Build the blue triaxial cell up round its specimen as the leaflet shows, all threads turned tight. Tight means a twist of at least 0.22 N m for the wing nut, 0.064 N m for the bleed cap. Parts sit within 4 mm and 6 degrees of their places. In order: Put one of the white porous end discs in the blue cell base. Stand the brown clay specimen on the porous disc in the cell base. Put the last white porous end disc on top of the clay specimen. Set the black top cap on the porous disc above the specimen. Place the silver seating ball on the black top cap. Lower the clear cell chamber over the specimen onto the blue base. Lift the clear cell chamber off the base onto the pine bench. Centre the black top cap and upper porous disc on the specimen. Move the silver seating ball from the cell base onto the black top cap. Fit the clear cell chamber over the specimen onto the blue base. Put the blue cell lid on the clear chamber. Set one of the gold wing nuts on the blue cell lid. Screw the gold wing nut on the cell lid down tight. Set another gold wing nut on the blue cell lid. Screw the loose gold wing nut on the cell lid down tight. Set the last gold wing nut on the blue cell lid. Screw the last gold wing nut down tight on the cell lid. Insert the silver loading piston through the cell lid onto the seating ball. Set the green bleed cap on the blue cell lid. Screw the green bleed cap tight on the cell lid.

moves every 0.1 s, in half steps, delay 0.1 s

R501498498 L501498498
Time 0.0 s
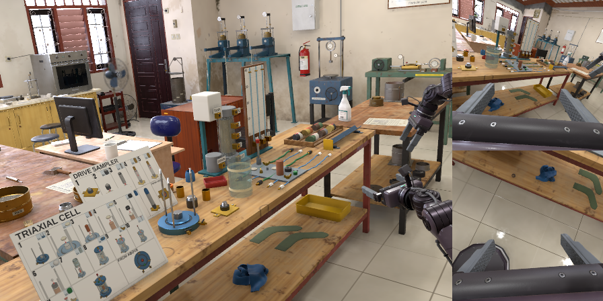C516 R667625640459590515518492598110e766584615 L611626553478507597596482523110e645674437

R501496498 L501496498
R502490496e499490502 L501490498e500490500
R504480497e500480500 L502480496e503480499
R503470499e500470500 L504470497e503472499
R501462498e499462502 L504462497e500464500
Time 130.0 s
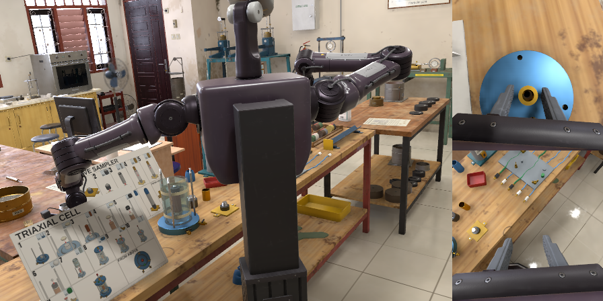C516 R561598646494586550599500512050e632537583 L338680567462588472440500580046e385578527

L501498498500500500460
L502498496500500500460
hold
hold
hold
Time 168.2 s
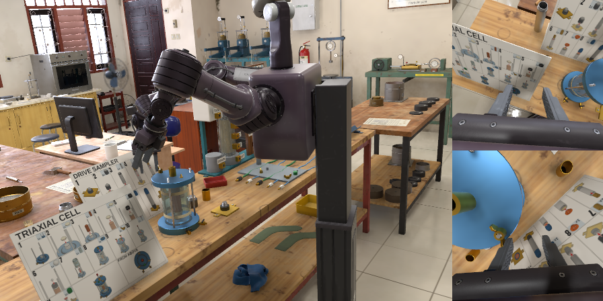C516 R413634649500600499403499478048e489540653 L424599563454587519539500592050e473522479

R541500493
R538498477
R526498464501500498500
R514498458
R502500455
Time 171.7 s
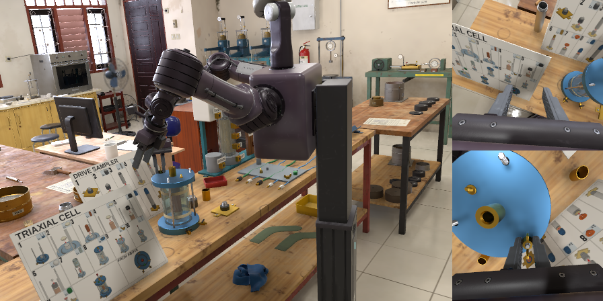C516 R423635645500600500403500478017e493536660 L424599563454587519539500592050e473522479

hold
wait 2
R501498503499544502500
R501498503501588503500
R501498503502604501500
R501498503500606500500
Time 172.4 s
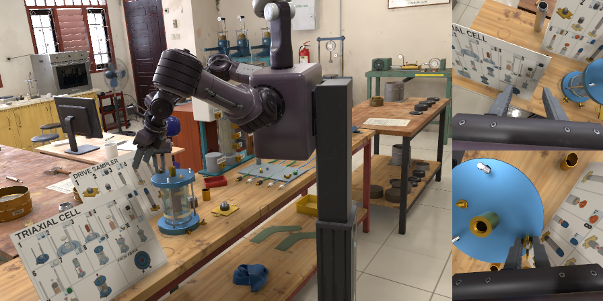C516 R423635645500600500402500520017e493540662 L424599563454587519539500592050e473522479

R501498503499606502500
R501498503499606502500
R501498503499606502500e497516501
R501498503502606501500
R501498503502606501500e497508496
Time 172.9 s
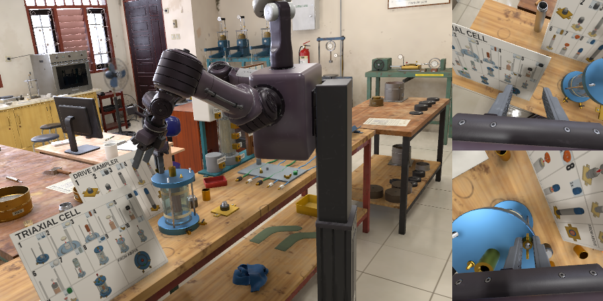C516 R423635645500600500463500593017e492545664 L424599563454587519539500592050e473522479

R501498503501606503500e499498497
R501496503501606503500e498496495
R501496503500606500500e497504494
R501496503500606500500e497504494
R502498501502608501500e498500495
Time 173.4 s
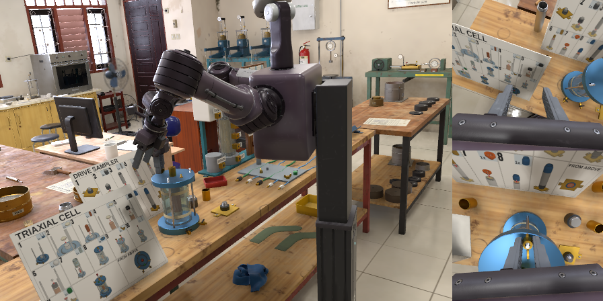C516 R423635645500600500558500581017e492545664 L424598563454587519539500592050e473522479

R504498500502606501500e499502497
R504500497500598500500e498500495
R504500497497562501500
R502500496499522502500
hold
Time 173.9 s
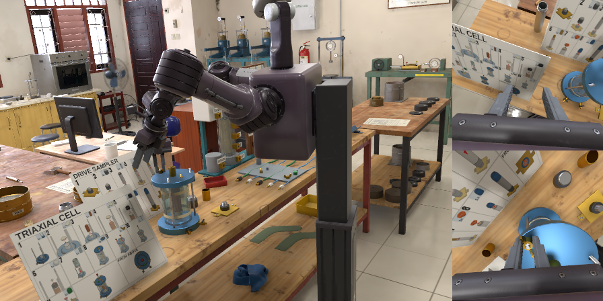C516 R423635646500600500598500519016e493544664 L424599563454587519539500592050e473522479

hold
R503498499500500500500
hold
hold
hold
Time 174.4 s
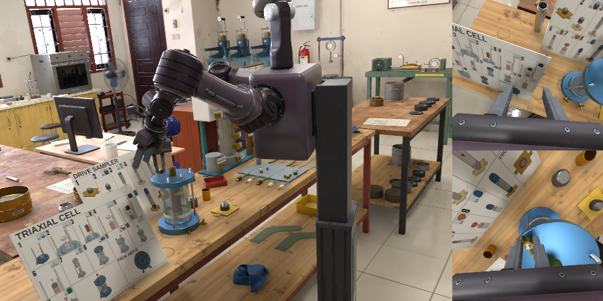C516 R423635646500600501598499518016e492544664 L424599563454587519539500592050e473522479

R504498500
hold
hold
hold
R504498500500500500516
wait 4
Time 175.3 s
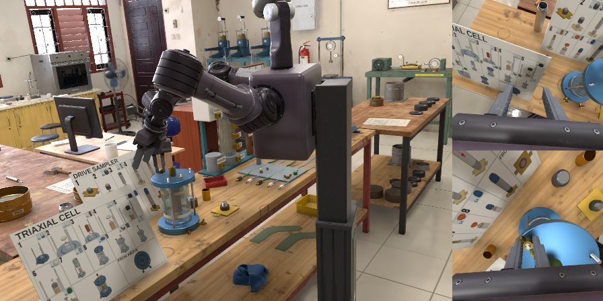C516 R423635645501600501598499518029e492544664 L424599563454587519539500592050e473522479

hold
hold
hold
R504470502499502502500
R509442505e509460500
R528440527502502501500e524450522
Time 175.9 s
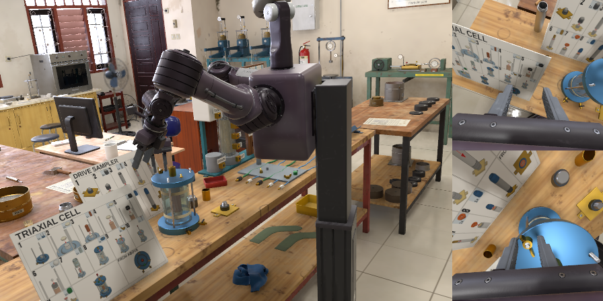C516 R423630646500600501598500517032e494540665 L423599563454587519539500592050e473522479

R552460551504502500500e538464548
R566490571506502501500e545482564
R571518578506502501500
R573530579506502501500
R572532576506502501500
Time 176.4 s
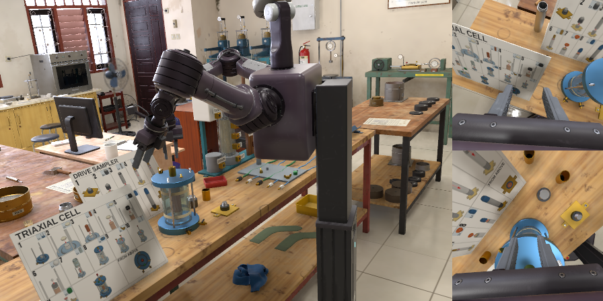C516 R438626662499600506599500516032e508535683 L424599563454587519539500592050e473522479

R572532576509502500500
R572530576509502500500e555506546
R574530577506502501500e559512546
R574530577506502501500e562522545
R574532577509502500500e561520538
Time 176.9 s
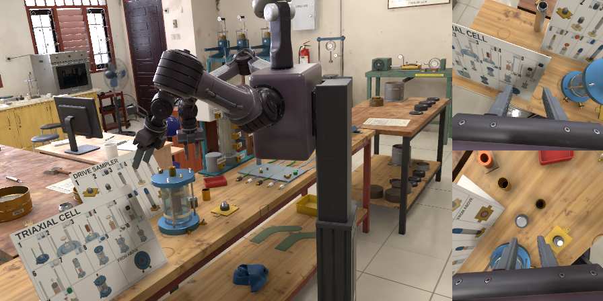C516 R457635683498599512599501514032e526538698 L424599563454587519539500592050e473522479

R571532578509502500500e562514532
R569530577508502502500e565524531
R573530574509502500500e574534532
R575530575509502500500e571540525
R572530576507502499500e574542520
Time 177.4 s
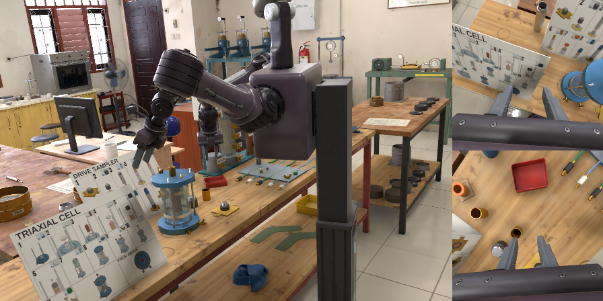C516 R477644705497598520599500512032e546545706 L424599563454587519539500592050e473522479

R572532576507502499500e575538514
R572530576508502502500e573534508
R570530575508502502500e571532503
R570530575509502500500
R570530575509502500500
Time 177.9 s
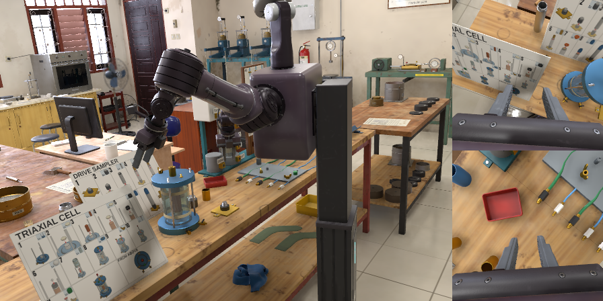C516 R496653726497596527599500510032e567555708 L424599563454587519539500592050e473522479

R570528575508502502500
R572528576508502502500
R573530574509502500500
R571530574509502500500
R570532573509502500500
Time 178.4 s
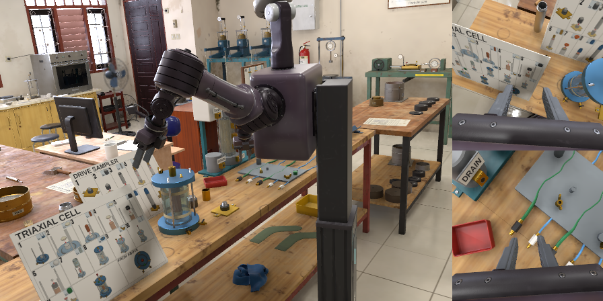C516 R516662748497594534600500508032e581559706 L424598563454587519539500592050e473522479

R566538571508502502500
R562542566508502502500
R552540551506500501500
R534534534504500500500
R517518514
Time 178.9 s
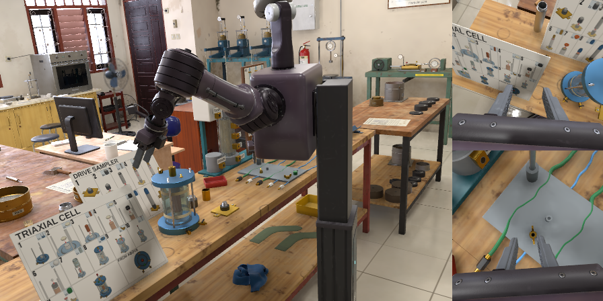C516 R532674766497592540600500507032e581560706 L424598563454587519539500592050e473522479

hold
R500498496
hold
R501500498
R501514498
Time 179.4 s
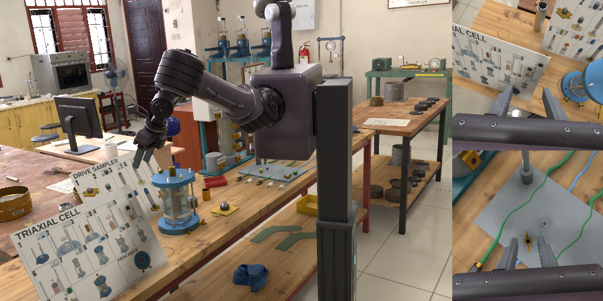C516 R533675767497592540600500507032e580561706 L424599563454587519539500592050e473522479

R499530497502498501500
R499536497e469516506
R500534500e476520503
R501528498e477520504
R502520496e483514502
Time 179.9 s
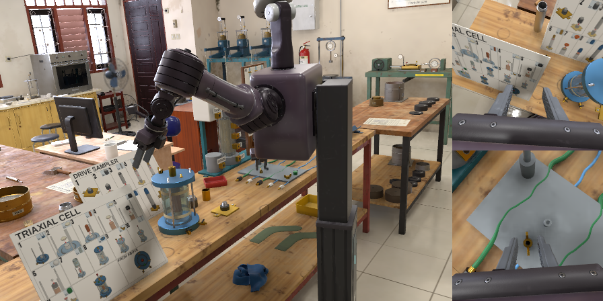C516 R533684767497591541600500508032e574564707 L424599563454587519539500592050e473522479

Re493508501
R500500496
hold
R501498498500500500468
hold
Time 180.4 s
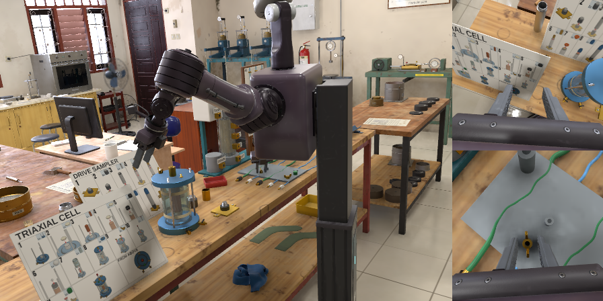C516 R533686767496591541600500508032e573565707 L424599563454587519539500592050e473522479

hold
hold
hold
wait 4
R500496496
R498494495
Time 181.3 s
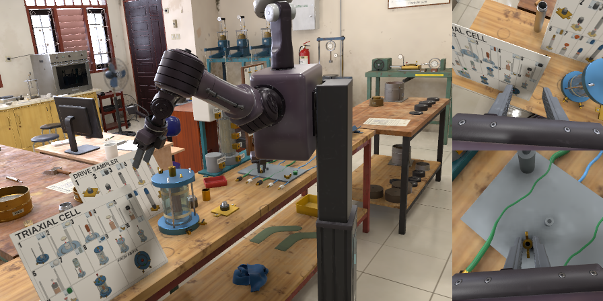C516 R533686767497591541600500508017e573565707 L424599563454587519539500592050e473522479

hold
hold
hold
R499470493500498500500
R495440488500496500500
R484422471500492500500
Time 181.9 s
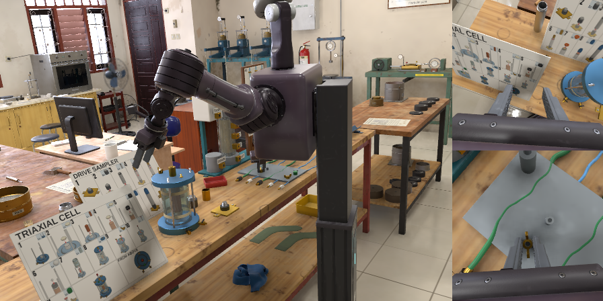C516 R532682766496591541600500509017e579562706 L424599564454587519539500592050e473522479

R470420451500486500500
R458428436500482500500
R450442425500478500500
R444454419500474500500
R443460416500474500500
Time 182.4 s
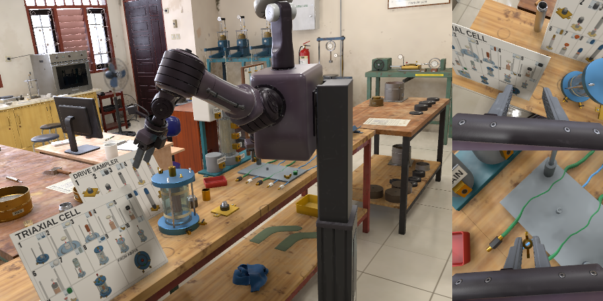C516 R522663751489591540597500525017e590559702 L424599563454587519539500592050e473522479

R444462415500474500500
R444462415500474500500
R444462415500474500500
R443462412500474500500
R443464412500474500500
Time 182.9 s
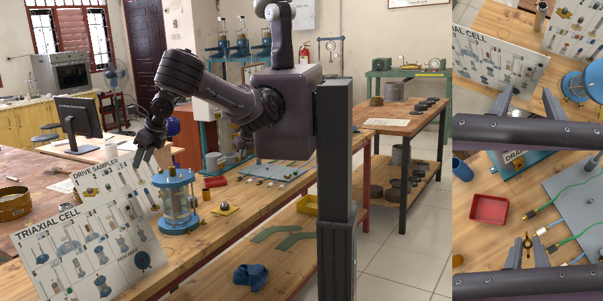C516 R506653728480591536588500548017e588558703 L424599563454587519539500592050e473522479

R443464414500474500500
R443464414498474499500
R444464415498474499500
R444462415500474500500e438494518
R445462413500474500500e430488516
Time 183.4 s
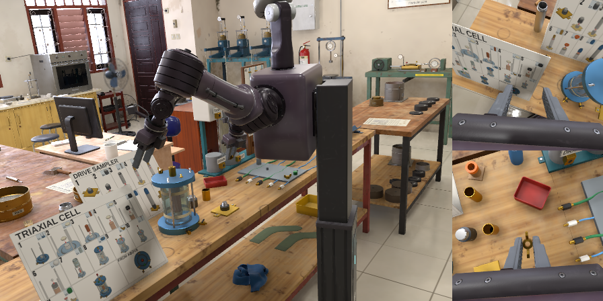C516 R490643704472591529573500569017e576558707 L424599563454587519539500592050e473522479

R445462413500474500500e424490510
R445464413500474500500e417488509
R445464413500474500500
R445464413500474500500
R445464413500474500500
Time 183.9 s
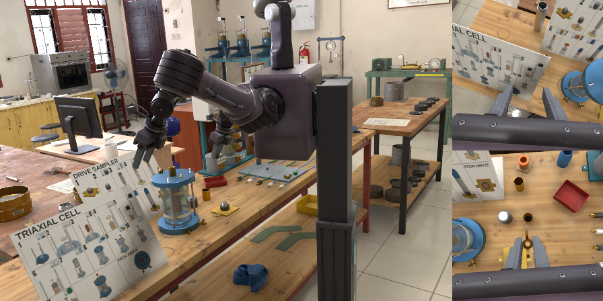C516 R474633680465591522553500585017e553555708 L424599563454587519539500592050e473522479

R445462413499474502500e415472485
R447462414499474502500e417454477
R447462414500474500500e416448470
R447464414500474500500e418454462
R445464413500474500500e424468460
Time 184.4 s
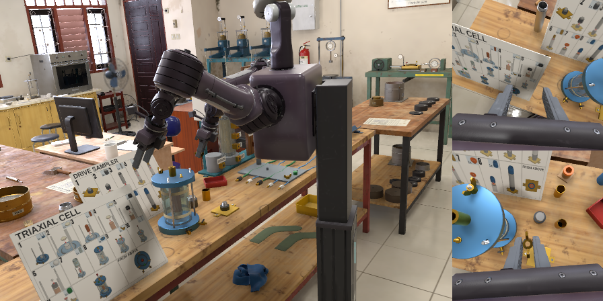C516 R459623656461591513531500595017e530544701 L424599563454587519539500592050e473522479

R447466414498472499500e431480460
R447468414497472501500e434482454
R446478411499474502500
R446490411499474502500
R450516417500474500500
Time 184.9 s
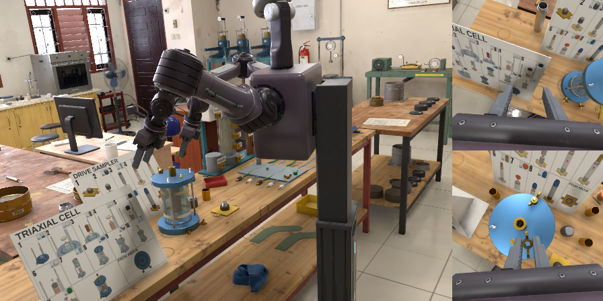C516 R443616632459591502505500600017e511539688 L424599563454587519539500592050e473522479

R455538428499476502500
R467546443499482502500
R480540466499490502500
R494524485
R503506499499498502500
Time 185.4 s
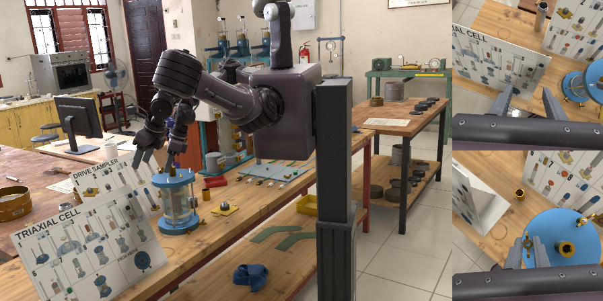C516 R433626616460591495489500599017e501545679 L423599563454587519539500592050e473522479

hold
R504498502500500500500
hold
R502504501
R504508502
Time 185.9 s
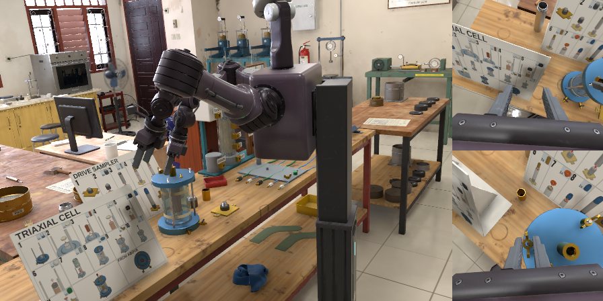C516 R433626616459591495488500599017e502545679 L424599563454587519539500592050e473522479

R505510503
R505510503
R504510502
R504510502
R502510501
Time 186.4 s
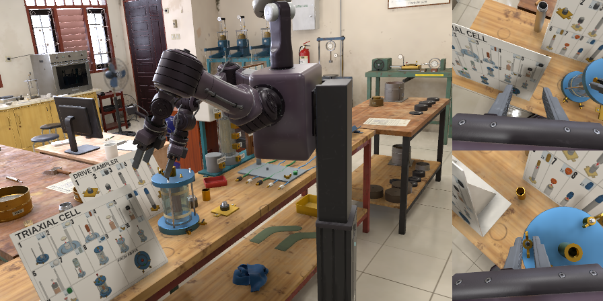C516 R434630616459591495488500599017e501547679 L424599563454587519539500592050e473522479

R502508501
R502512501
R500512500
R502506501500508500500
R502502501500524500500
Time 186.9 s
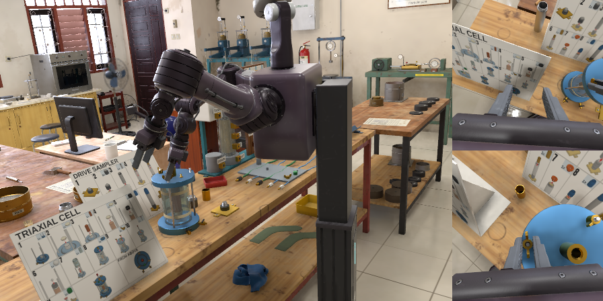C516 R434632616460591495489500599017e501548679 L424599563454587519539500592050e473522479

R500500500500536500500
R500496500501538503500
R500496500501538503500
R500496500499538502500e479490463
R500496500499530502531e483480465
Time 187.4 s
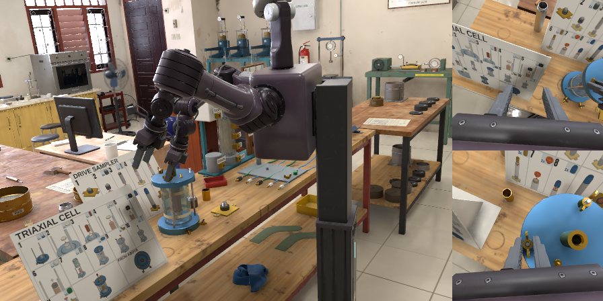C516 R434633617460591509522500598017e495548671 L424599563454587519539500592050e473522479

hold
hold
hold
hold
R502498501500500500500
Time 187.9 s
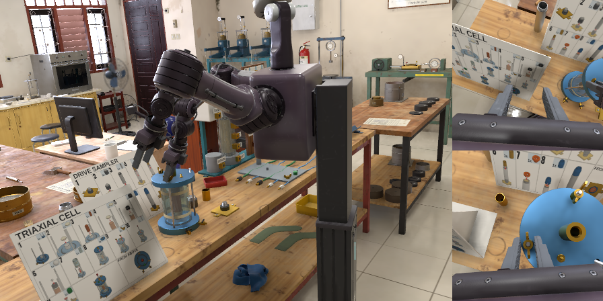C516 R433633616461591513531500595037e495547669 L424599563454587519539500592050e473522479

hold
hold
hold
hold
R504500500
hold
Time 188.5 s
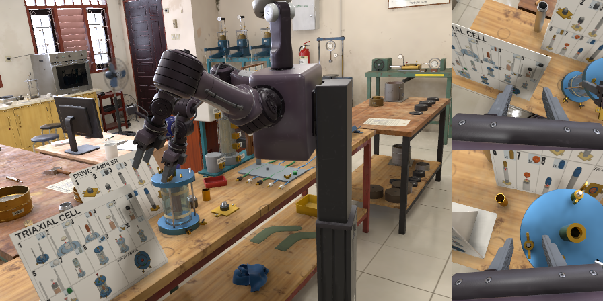C516 R434633616461591513531500595048e495547669 L424599563454587519539500592050e473522479

hold
hold
R504498502
R504500505
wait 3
R504500497494500485500e495490488
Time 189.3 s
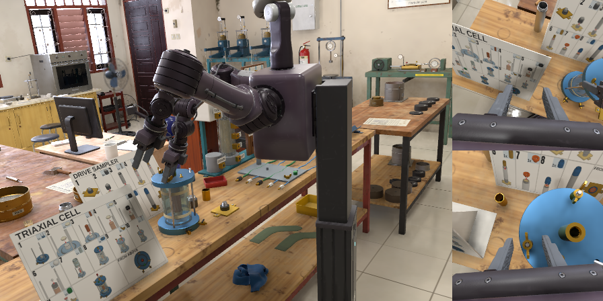C516 R434633617461591513531500595048e495547669 L424599563454587519539500592050e473522479

R505500496491500470500e492480477
R501498494489500466500e488480468
R501498494487500465500
R503498495487500465500
R507498492491498467500
